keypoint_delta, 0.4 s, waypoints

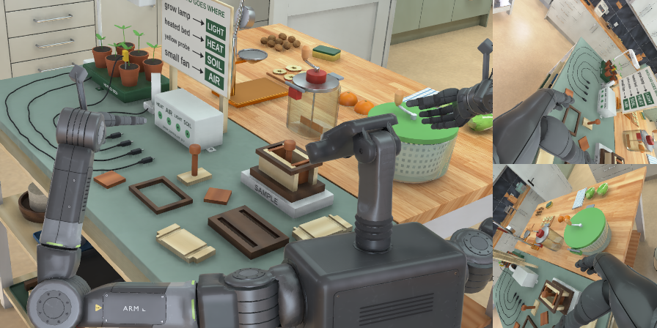R 410 626 1476, -87 36 33, 47 43 77, 96, tips 15 -12 123, 21 106 124, 4 106 125, -13 107 122, -28 104 102. L -227 640 1346, 61 28 74, 78 -40 -48, 96, tips 15 12 123, 21 -106 124, 4 -106 125, -13 -107 122, -28 -104 102. Base. Camera 947, 2 47 88, 100 -5 0

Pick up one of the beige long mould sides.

R505502503501499500500500499 L505498503501502499500501499 B502516481
